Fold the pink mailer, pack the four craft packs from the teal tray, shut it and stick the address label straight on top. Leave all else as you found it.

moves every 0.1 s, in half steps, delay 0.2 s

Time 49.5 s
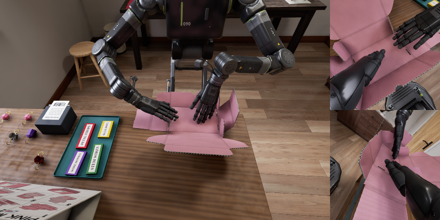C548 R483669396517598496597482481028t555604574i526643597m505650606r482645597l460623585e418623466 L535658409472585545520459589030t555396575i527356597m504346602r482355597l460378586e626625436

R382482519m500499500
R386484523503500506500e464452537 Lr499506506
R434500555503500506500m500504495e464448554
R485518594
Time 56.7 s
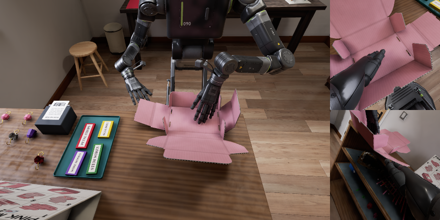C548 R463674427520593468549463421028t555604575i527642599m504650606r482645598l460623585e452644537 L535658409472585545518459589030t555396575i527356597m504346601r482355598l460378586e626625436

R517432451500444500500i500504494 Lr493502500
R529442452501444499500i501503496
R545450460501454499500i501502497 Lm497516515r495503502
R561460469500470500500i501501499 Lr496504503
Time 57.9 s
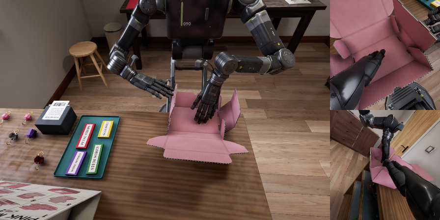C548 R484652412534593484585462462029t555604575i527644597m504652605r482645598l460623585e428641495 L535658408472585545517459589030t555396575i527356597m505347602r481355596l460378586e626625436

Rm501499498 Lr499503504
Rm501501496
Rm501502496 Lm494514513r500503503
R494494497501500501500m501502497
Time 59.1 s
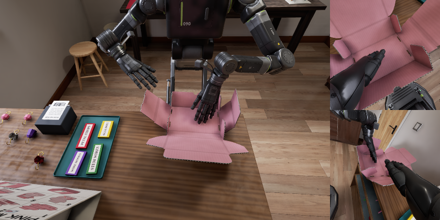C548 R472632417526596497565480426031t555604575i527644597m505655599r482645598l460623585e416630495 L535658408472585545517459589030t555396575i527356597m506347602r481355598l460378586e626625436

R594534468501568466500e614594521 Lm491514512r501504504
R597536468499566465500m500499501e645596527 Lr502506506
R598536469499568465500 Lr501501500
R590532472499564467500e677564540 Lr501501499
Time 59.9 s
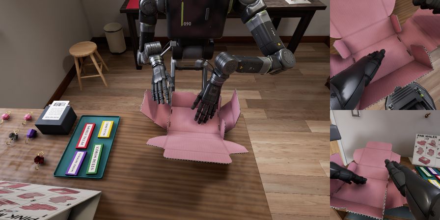C548 R506642407551579467477476406030t555604575i527644597m504653602r482645598l460623585e463657504 L536658409472585545518459589030t555396575i527356597m506347602r483355596l460378586e626625436

hold
Rt504498500i500499500 Lr500502502
Rt524479509i498496503m500497502r501499501
Rt529447525i496493506m500490505r502498501l502501500 Lr500502503
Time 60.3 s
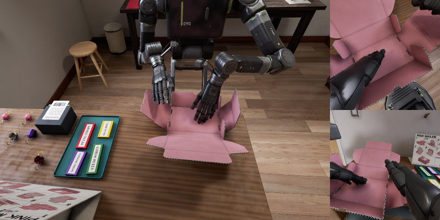C548 R505642407551579467477475406030t555604575i527644597m504653602r482645598l460623585e464657505 L535658409471585545518459589030t555396575i527356597m505346602r483356597l460378586e626625436

Rt508415537i495490508m500485505r503492505l505501499
Rt465400531i496490507m500486503r504492504l508502499 Lr499502503
Rt437415510i498494504m500488501r503491504l507501499
Rt445447495m500493500 Lr499503504
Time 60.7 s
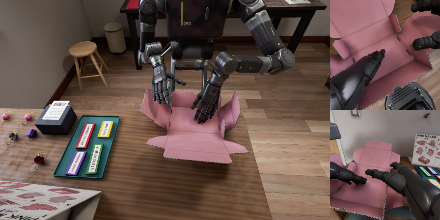C548 R505642407551579467477475406086t579536608i522634605m504639608r485639602l464623585e464657505 L535658409471585545518459589030t555396575i527356597m505346602r483356597l460378586e626625436

Rt471474489r501496501
Rt489489493
R500502497t497498498i500492507m500491507r500490508l503495506 Lr498502503
R500514503489500503500t501504503i500494505m500494505r500494505l502496505 Lr498502502
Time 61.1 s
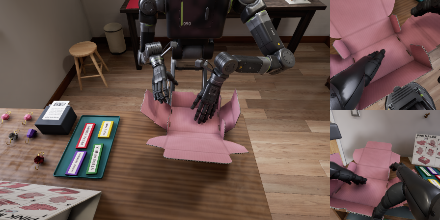C548 R505642407551579467477475406096t518466610i521630607m504630608r487631604l469625584e464657505 L535658409472585545518459589030t555396575i527356597m505347602r483356598l460378586e626625436

R501528507476500507500t499503501i500497502m500499501r500499501l500500501
R500526494479500507500t498504503i500498501m500501500r500499501l501498502 Lr498501502
R495514472t498502500i500496502m500498501r500498502l501497503
R494506456t499500500i500499501m500498501r500498501l501498502
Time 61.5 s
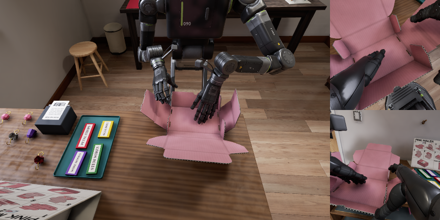C548 R506646408549577459478465409096t516467610i521624612m504626612r487626609l470622588e463656512 L535658409472585545518459589030t555396575i527356597m504346602r483356598l460378586e626625436

R494504453t500504502i500500501m500498501r500497502l500500501 Lm490515513r498503503
R494504453i500499501r500495503l500498502 Lr498504504
R492506455501502499500l500498502 Lr498503503
R494498467513500488500t498505503i500497501m500499501r500497503l500497502 Lr497502501
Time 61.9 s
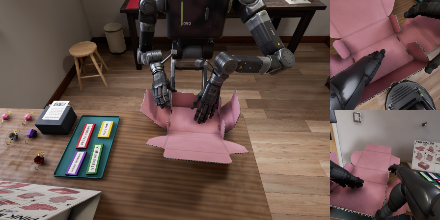C548 R504647400549576457478464410096t517468611i521623613m504623614r488622611l472618592e463657508 L535658409472585545518459589030t555396575i527356597m504346602r483355598l460378586e626625436

R495490480529496478500 Lr497501500
R495482477537494472500r500499501 Lm491514512
R494478467540494472500m500499500 Lr497501501
R491482442543492478500t500502501r500503497l500504497 Lr498502502
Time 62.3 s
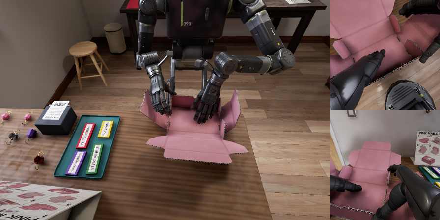C548 R504645395557576469476479405096t515473614i521619615m504622615r488619615l472614594e461657497 L535658409472585545518459589030t555396575i527356597m504347602r482356598l460378586e626625436

R489484419543490481500t500502502i500499501 Lm492514513
R490492421541490482500t500498499i500501500m500500501r500503498
R493504443536492485500 Lr497501501
R495506469521496493500
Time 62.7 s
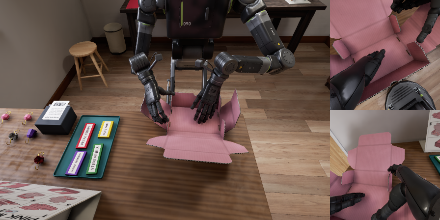C548 R502641383571571496481513403096t515475616i521619615m504621615r488621612l472618591e459653473 L535658409472585545518459589030t555396575i527356597m503347602r482356597l460378586e626625436

Lr497501501
hold
Lm493514513r498501502
hold
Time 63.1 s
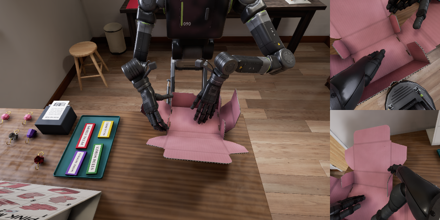C548 R502642378574567507485526405096t516473614i521620615m504622616r488622612l472618591e459648462 L535658409471585545518459589030t555396575i527356597m503347602r482356597l460378586e626625436

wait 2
Lr497501501
R499502496
Lm493515513
hold
Lm494515513
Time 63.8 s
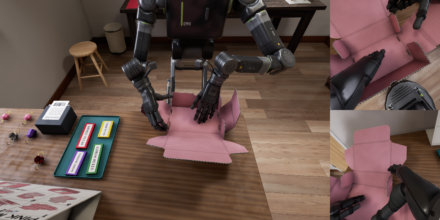C548 R502642378574567507485526405096t515473614i521620615m504622616r488622612l472618591e459648462 L535658409472585545518459589030t555396575i527356597m504346602r483355598l460378586e626625436

hold
R503502500501500499500
R507506507503500497500 Lr497501500
R508510511
R505512511503500500500
R504510518
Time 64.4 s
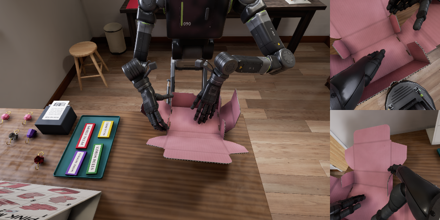C548 R502642378574567507485527405096t515473614i521620615m504622616r488622612l472618591e459648463 L535658409472585545518459589030t555396575i527356597m504347602r483355598l460378586e626625436

R505502534503500500500 Lr497501501
R505500545500500500500m498497501 Lr497501502
R506508552493500501500m496495503
R507516554489500503500m496493503 Lm494514514r496501501
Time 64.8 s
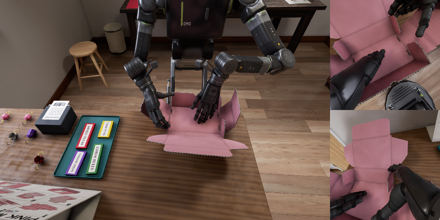C548 R503643383574567507485527405096t515473614i521620615m508626614r488622612l472618591e459650467 L535658409471585545518459589030t555396575i527356597m504347602r483356597l460378586e626625436

R507524554489500503500m495492504 Lr496500499
R506532550486498503500m494491504
R506542541483498502500m493492504 Lm495515514r496501501
R505542531483500502500m492494503 Lm495516514
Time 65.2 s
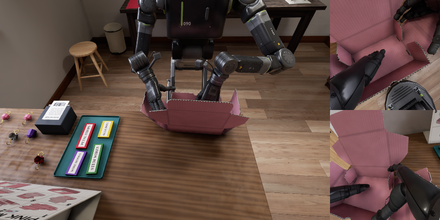C548 R504644393573568500484518403096t515472614i521620615m510625614r488622612l472618591e458654480 L535658409472585545518459589030t555396575i527356597m504346602r483355597l460378586e626625436

R504538518484500504500
R503530506483500502500m492493503 Lm495515513
R500518500480500502500m500503499 Lr496501501
R499516496483500502500i500496503m502501501r500496503l500497503
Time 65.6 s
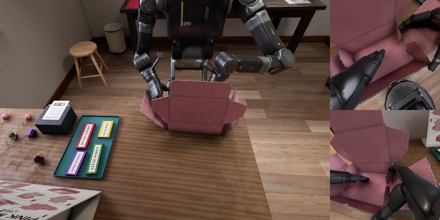C548 R505651401571569488484500401096t515473614i521621615m503617617r488622612l472618591e459656497 L535658409471585545518459589030t555396575i527356597m504346602r483355597l460378586e626625436

R497510491t497505502i500498501m503501500r500493505l500494505
R496508487t495507504i500498501m502499501
R496506484t494506503m501499500 Lm495516515r496502502
R496502484t497506503i500498501m500498501r500498501l500498502
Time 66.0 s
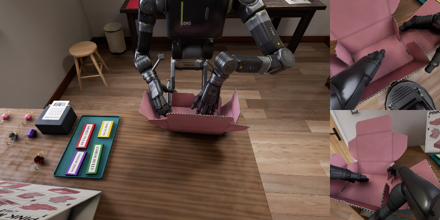C548 R505652401570569481485489402096t521472614i521618616m503618618r487618615l472615594e459656503 L535658409472585545518459589030t555396575i527356597m504346601r483354597l460378586e626625436

R495496489
R495494489t500505502i500497501m500498501r500498501
R495496489t500506502i500497501m500497501l500498501 Lr495501501
R496496490t500506503i500497502r500498501l500498501
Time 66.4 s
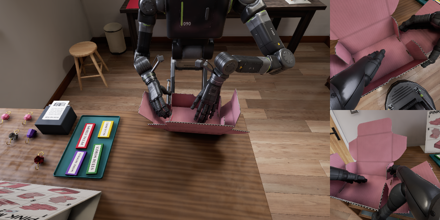C548 R504653399570569481485489402096t515479617i521617617m504616619r487614617l472611597e458656501 L535658409471585545518459589030t555396575i527356597m504347602r483355598l460378586e626625436

Rt500506502i500497502m500497501
R499500496t500507503i500497502m500498502r500499501l500499501 Lr495501500
Rt500508503i500496502m500497502r500498501
Rt500507502i500496502m500497502r500498501l500498501
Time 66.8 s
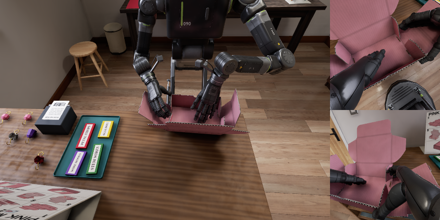C548 R503652398570569480484488402096t515484620i521613619m504613620r487612619l472609599e458656500 L535658409471585545518459589030t555396575i527356597m504347602r483355598l460378586e626625436

Rt500507502i500496502m500497502r500497502l500497502
Rt500507502i500497502m500497502r500497502 Lr496502502
Ri500497502m500497501l500498502
Rt500507502i500497502m500497501r500497501
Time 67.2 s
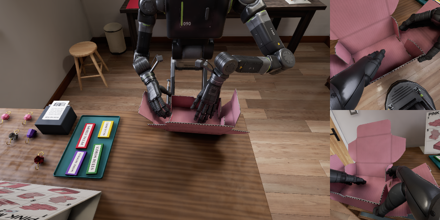C548 R503652398570569481484488402096t515490622i520608621m504610623r488610620l472607600e458656500 L535658409471585545518459589030t555396575i527356597m504347602r482355597l460378586e626625436

Ri500496501m500497501r500497500l500498502
Rt500507502i500497501m500497501r500497500
R500500497t500506502m500499501r500499500 Lr496502503
R499496496t500501500i501502500m500502500r500502499l500502499
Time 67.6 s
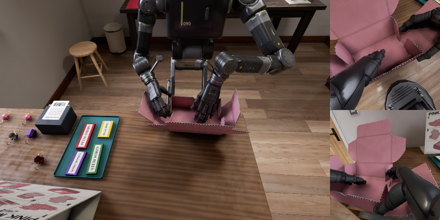C548 R503652398570569481485488402096t515492623i520605623m504606624r488606622l472604602e458656500 L535658409471585545518459589030t555396575i527356597m504347602r482355597l460378586e626625436

R499494496t500494498i501505499m500504499r500505499l500504498 Lr496502502
R499492496t500488495i501510495m500510495r500510495l501507495 Lr496501501
R497488497t500492498i500504499m500504499r500504499l500503498
R496480496503502503500t500490495i500507496m500507496r500507496l501504497 Lr496501500
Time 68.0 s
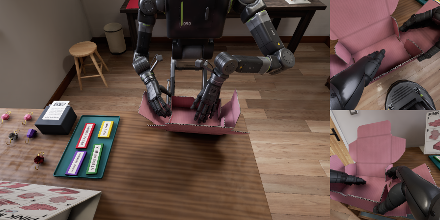C548 R503651398570569481484488402096t515491623i521606623m504607624r488607621l471606601e458656500 L535658409471585545518459589030t555396575i527356597m504347602r482355598l460378586e626625436

R496476493507504504500t501493496i500505497l500506495
R499478490511508506500t503489492i500508494m500508494r500507495l500506495
R502478484518508507500t500496497i500502498m500502499r500502499l499504497 Lr496502502
R505474476527508510500t499498497i500504497m500504497r500504497l499506495 Lr497503502
